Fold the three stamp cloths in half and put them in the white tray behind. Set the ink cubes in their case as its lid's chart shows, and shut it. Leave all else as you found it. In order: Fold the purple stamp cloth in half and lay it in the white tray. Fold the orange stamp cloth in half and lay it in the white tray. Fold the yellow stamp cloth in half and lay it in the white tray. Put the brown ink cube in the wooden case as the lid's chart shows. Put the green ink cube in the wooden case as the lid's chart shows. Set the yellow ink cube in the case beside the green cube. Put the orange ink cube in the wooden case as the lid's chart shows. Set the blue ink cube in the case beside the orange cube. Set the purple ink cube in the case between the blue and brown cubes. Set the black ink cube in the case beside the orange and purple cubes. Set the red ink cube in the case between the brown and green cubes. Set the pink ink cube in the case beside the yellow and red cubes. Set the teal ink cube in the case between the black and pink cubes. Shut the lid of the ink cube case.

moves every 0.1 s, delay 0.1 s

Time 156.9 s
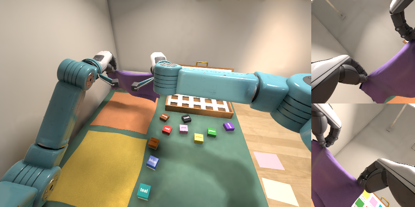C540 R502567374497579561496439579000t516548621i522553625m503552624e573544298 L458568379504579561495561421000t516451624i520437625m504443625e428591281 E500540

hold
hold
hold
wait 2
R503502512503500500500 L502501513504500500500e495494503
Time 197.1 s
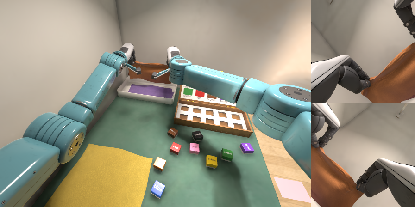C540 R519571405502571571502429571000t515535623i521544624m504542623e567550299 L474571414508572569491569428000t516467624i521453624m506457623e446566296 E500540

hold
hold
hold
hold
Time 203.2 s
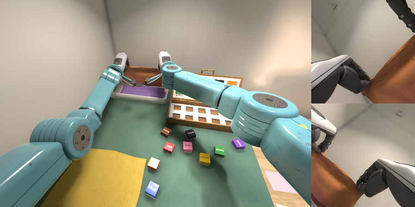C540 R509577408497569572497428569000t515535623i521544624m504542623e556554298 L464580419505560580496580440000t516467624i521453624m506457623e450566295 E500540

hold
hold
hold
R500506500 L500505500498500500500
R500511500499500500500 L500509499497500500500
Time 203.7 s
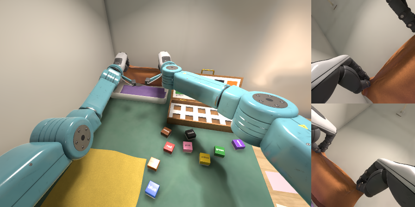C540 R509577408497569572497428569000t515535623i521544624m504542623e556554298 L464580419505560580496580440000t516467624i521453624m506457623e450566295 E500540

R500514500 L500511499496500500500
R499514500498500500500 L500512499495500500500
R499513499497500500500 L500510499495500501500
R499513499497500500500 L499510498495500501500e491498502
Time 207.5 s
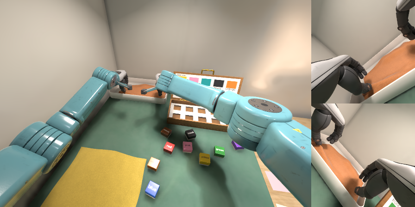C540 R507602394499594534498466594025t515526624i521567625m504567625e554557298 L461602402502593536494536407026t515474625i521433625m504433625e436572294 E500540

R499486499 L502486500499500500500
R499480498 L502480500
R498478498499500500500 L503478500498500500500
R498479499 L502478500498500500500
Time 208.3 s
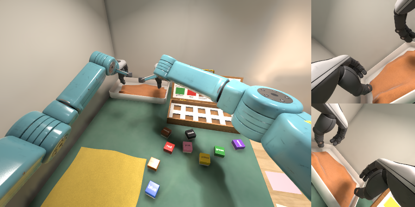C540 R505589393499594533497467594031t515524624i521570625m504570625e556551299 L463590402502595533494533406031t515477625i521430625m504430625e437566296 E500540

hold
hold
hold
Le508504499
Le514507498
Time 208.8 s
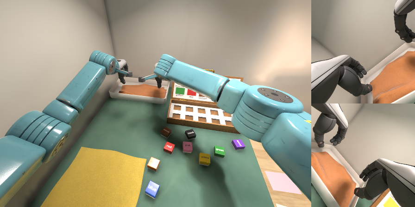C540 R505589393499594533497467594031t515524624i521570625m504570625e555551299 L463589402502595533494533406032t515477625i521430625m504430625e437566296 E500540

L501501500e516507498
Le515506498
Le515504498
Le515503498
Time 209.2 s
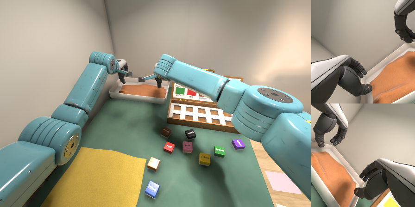C540 R505589393499594533497467594031t515524624i521570625m504570625e555551299 L463589402503595532494533406032t515477625i521430625m504430625e443568295 E500540

Le513502499
L500501500
hold
hold
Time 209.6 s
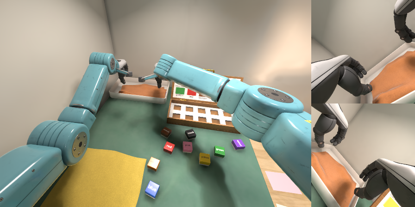C540 R505589393499594533498467594031t515524624i521570625m504570625e555551299 L463589402502595532494532406032t515477625i521430625m504430625e448569295 E500540

hold
B496501500
B487502500
B477504500
B468507500
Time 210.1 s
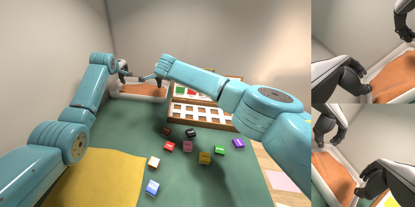C540 R505590392499595533498467595031t515524624i521570625m504570625e555551298 L463590402502595532494532406032t515477625i521430625m504430625e448569294 E500540

B460508500
B453509500
B447511500
B442512499
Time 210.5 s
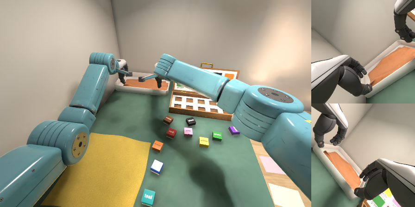C540 R505589393499595533497467594031t515524624i521570625m504570625e556551298 L463589402502595532494532406032t515477625i521430625m504430625e448569294 E500540

B438512499
B435513500
B434513500
B435513500
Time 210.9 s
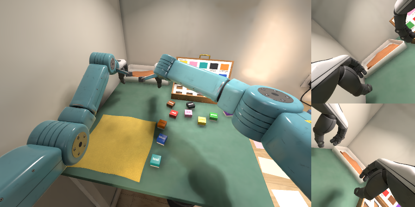C540 R505589393499594533498467594031t515524624i521570625m504570625e555551299 L463589402502595532494533406032t515477625i521430625m504430625e447569295 E500540

B437513500
B441512500
B445511500
B451509500
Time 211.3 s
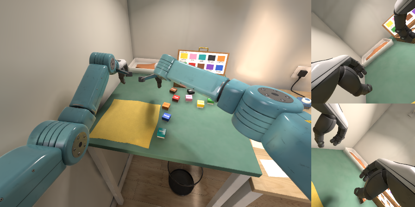C540 R505589393499594533498467594031t515524624i521570625m504570625e555551296 L463589402502595533494533406032t515477625i521430625m504430625e447569292 E500540

B458508499
B466507499
B475505500
B485503501
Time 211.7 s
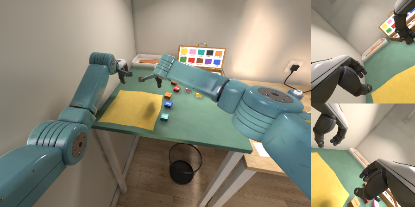C540 R505589393499594533498467594031t515524624i521570625m504570625e556551299 L463589402502594533494533406032t515477625i521430625m504430625e448569295 E500540

B494501500
hold
hold
hold
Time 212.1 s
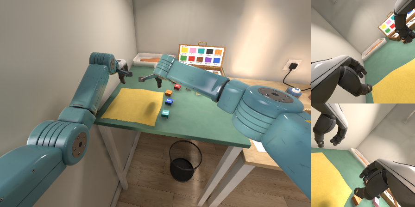C540 R505589393499594533498467594031t515524624i521570625m504570625e556551299 L463589402502595533494533406032t515477625i521430625m504430625e448569295 E500540

hold
hold
hold
R499505497498501500500t500495500i500505500m500505500 L498505497498501500500t500504500i500496500m500495500
R497511493495502500500t500490500i500511500m500511500 L495511493495501501500t500510500i500490500m500490500e490503499
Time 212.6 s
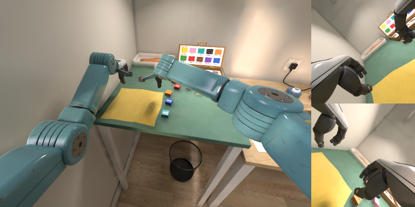C540 R505589393499594533498467594031t515524624i521570625m504570625e556551299 L463589402502595533494533406032t515477625i521430625m504430625e448569295 E500540

R496515491493503500500 L493515490493501501500m500490500e486504499
R495517490493503500500 L493517489492502501500i500494500m500494500e487504499
R495519489492503501500 L493519488492503500500e490504499
R496520489491504500500 L492520488491502501500e493504498
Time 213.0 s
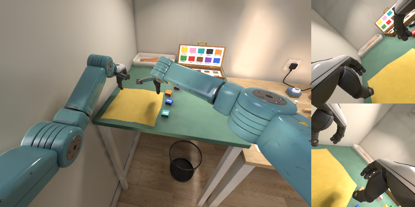C540 R504595389500597525501475597051t515514624i521580625m504580625e553552298 L460595398502597524492524403050t515486625i521421625m504420625e443571294 E500540

R495519488491504500500 L492520488491502501500
R495520488492503500500 L492520488491502501500
R495519489492503501500 L493518488492502501500
R495517490492503500500 L493518489492502501500
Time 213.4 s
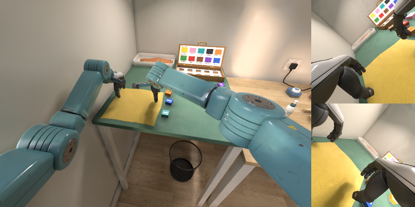C540 R502603383500599512506488599052t515514624i521580625m504580625e548554297 L457603392501599512489512401052t515486625i521420625m504420625e441573294 E500540

R496515491493503500500 L494516490493502500500
R497513492495503500500 L495513492494502500500
R498508495497502500500 L497508495496501500500
hold
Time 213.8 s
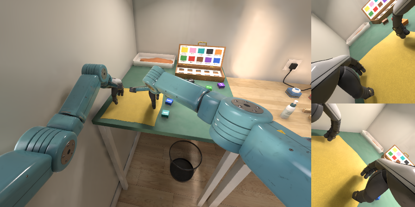C540 R500610379500600502511498599052t515514624i521580625m504580625e543556296 L454610388500600501485501401052t515486625i521420625m504420625e439574293 E500540

R500500500
hold
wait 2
R500502500 L500502500
R500503500 L500503500
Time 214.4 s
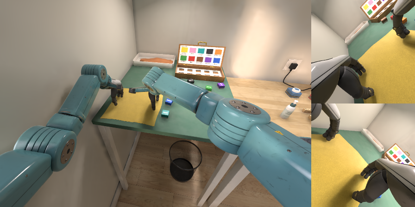C540 R500611379500600501511499599052t515514624i521580625m504580625e542556296 L454611387500600500485500401052t515486625i521420625m504420625e439573293 E500540

R500504500 L500504500
R500503500 L500504500
R500502500
hold
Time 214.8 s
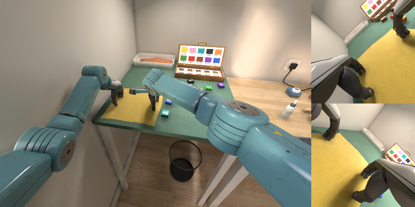C540 R500612379500600501511499599052t515514624i521580625m504580625e542557296 L454612387500600500485500401052t515486625i521420625m504420625e439574293 E500540

hold
Rt501499500
Rt501504500i500497500m500498500 Lt500495500i500503500m500503500
Rt500506500i500495500m500495500 Lt500493500i500505500m500505500
Rt500505500i500495500 Li500505500
Rt500505500i500495500m500496500 Lt500495500i500505500m500505500
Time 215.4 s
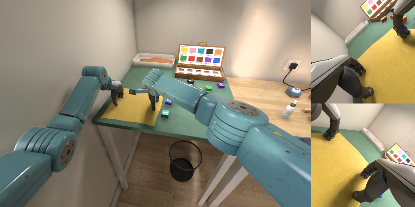C540 R500612379500600501511499599048t515515624i521578625m504578625e542557296 L454612387500600500485500401047t515483625i521422625m504421625e439574293 E500540

Rt500504500i500495500m500496500 Lt500495500i500505500m500505500
Rt500505500i500495500m500496500 Lt500495500i500505500m500505500
Ri500495500m500496500 Lt500494500i500505500m500505500
Rt500506500i500495500m500496501 Lt500494500i500505500m500505500
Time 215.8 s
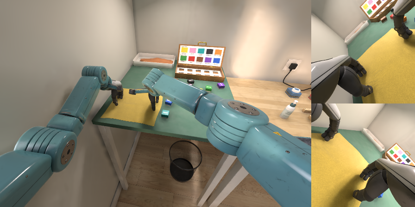C540 R500612379500600501511499599040t515517625i521572625m504573625e542557296 L454612387500600500485500401038t515480625i521428625m504426625e439574293 E500540

Ri500495500m500496501 Lt500493499i500505500m500505500
Rt500506500i500495500m500495500 Lt500492499i500505500m500505500
Rt501507500i500495500m500494500 Li500506500m500506500
Rt501508500i500495500m500494500 Lt500494500i500506500m500506500
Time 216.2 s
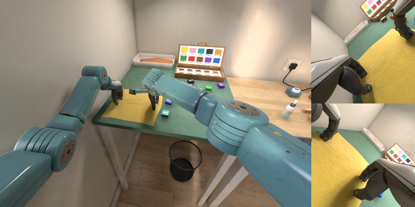C540 R500612379500600501511499599033t515519625i521566625m505569626e542557296 L454612387500600500485500401029t515476625i521433626m504431626e439574293 E500540

Rt500509499i500495500m500495500 Lt500495500i500507500m500506500
Rt500503499i500494500m500494500 Lt500496500i500507500m500506500
Ri500494500m500494500 Lt500495499i500508499m500506499
R500502501i500494500m500494500 Lt500495500i500509499m500507499
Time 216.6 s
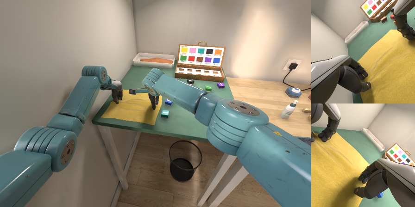C540 R500612379500600501511499599021t515524625i521559626m505561626e542557296 L454612388500600500485500401016t515469625i521439627m504438626e439574293 E500540

Ri500494500m500494500 Lt500495500i500509499m500506499
Ri500494499m500494499 Lt500496500i500508499m500505500
Ri500493499m500498499 Lt500495500i499508498m500505500
Rt501509499m500497498 Lt500495500m500505500
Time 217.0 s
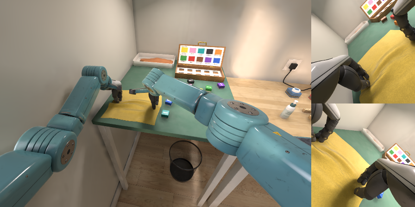C540 R500612379500600502511498599015t515524624i521552626m505555626e542557296 L454612387500600500485500401003t515464624i522447626m504445625e439574293 E500540

Rt502521495i499489496m500494497 Lt500495500m500505500
Rt503532489i498483491m500490495 Lt500494500i500503499m500506500
Rt503529488i497483490m500489495 Lt501493499m500506499
Rt504524490i497483491m501491497 Lt501493499m500501499
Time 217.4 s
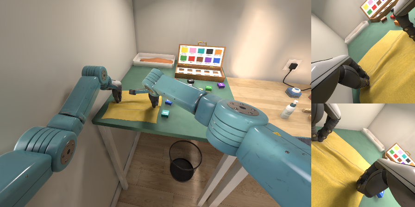C540 R500613379500600501511499599000t515537622i521544623m504549623e542557296 L454612387500600500485500401000t514460625i521450625m504449626e439574293 E500540

Rm501493497 Lt501491497i499506498m500504498
Rt505521491i497481490m501494498 Lt503479491i498514494m501507496
Rt505523490m499492497 Lt504469484i497521489m501511494
Rt505524489 Lt505467482i497523488m501510494
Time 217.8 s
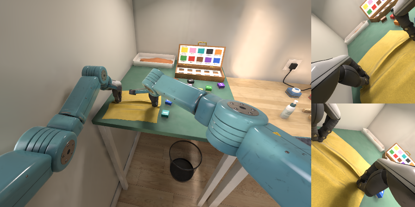C540 R500613379500600501511499599000t514540622i521544623m506545623e542557296 L454612387500600500485500401000t514457625i522450625m504453625e439574293 E500540

Lt505469484
hold
Rm498492495
Lt505471484
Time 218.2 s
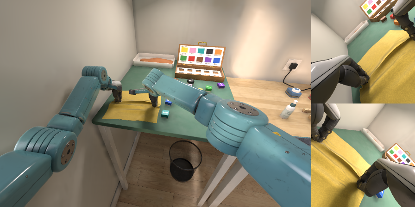C540 R500612379500600501511499599000t514539622i521544623m507545624e542557296 L454612387500600500485500401000t514454623i521451625m504454624e439574293 E500540

hold
Rt505525489m500492495
hold
Rm501491495
hold
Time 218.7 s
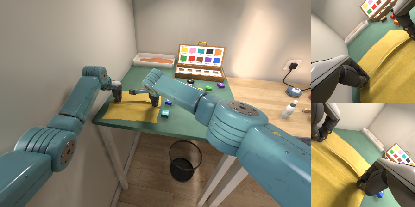C540 R500613379500600501511499599000t513540622i521544623m504545624e542557296 L454612387500600500485500401000t514454623i521451625m504454624e439574293 E500540

Rt506525488 L500500500
R500497500t505521491i498487493m501495496 L500497500t505477488i498518491m501505496
R500494500t504508498i500500499m500504500 L500494500t503493496i499505497m500497499
R500491500t502496502i500511501m500511501 L500491500t502508500i500492501m500489501
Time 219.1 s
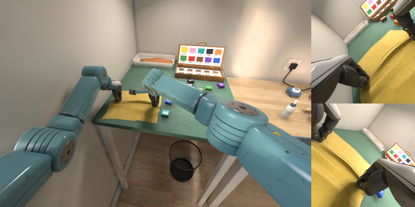C540 R500612379500600501511499599000t513541622i521545624m503544624e542557296 L454612387500600500485500401000t514454623i521450626m504454624e439574293 E500540

R500490500t502496503i500507501m500509502 L500490500t501508501i500497500m499493502
R500493500t501493502i500510501m501509501 L500493500t500508502i500496500m500492502
Rt501490501i500512501m501512501 Lt500510501i500492499m500491500
Rt500486500i500515500m501515500 L500500499t500513500i500486500m500487500
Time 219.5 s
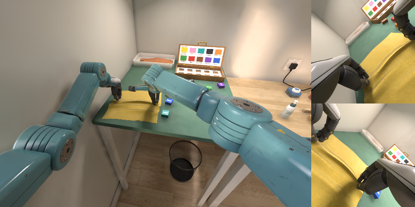C540 R500608379500600501511499599003t515537624i521555625m503555625e543555296 L454608387500600500485500401002t515461624i521445626m504445625e439573294 E500540

R500500501t500483500i500517500m500517500 Lt500517500i500483500m500486500
Rt500482500i500517500m500518500 L500500500t500518500i500482500m500484500
Rt500484500i500515500m500515500 Lt500518500i500483500m500483500
Lt500512500i500489500
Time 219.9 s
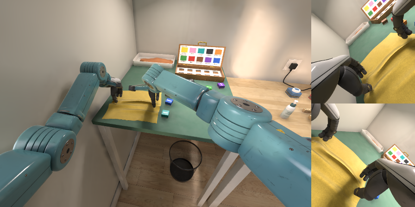C540 R500608379500600501511499599041t515519625i521575626m504575625e542555296 L454608387500600500485500401037t515479625i521427626m504428625e439573293 E500540

Lm500493500
hold
hold
hold
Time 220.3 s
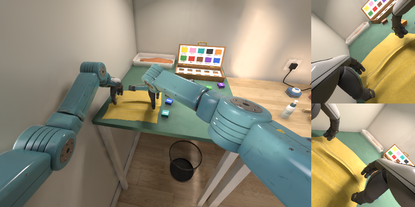C540 R500608379500600501511499599060t515509624i521584625m504584625e542555296 L454608387500600500485500401060t515491625i521416626m504416625e439573293 E500540

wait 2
L500500499
hold
R500500501 L499500498
hold
R500499501 L499500498
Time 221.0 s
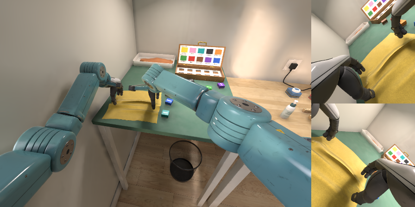C540 R500608379500600501511499599060t515509624i521584625m504584625e542555296 L454608386500600500485500401060t515491625i521416626m504416625e439574293 E500540

L500499498
L500499498
R500499501
L499500498
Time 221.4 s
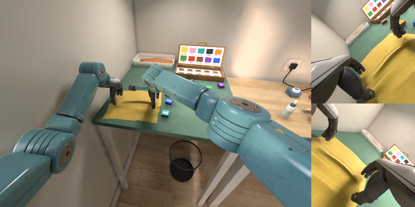C540 R500608379500600501511499599060t515509624i521584625m504584625e542555296 L454608386500600500485500401060t515491625i521416626m504416625e438575293 E500540

hold
R501500501 L500500498
hold
R500499501 L500500499
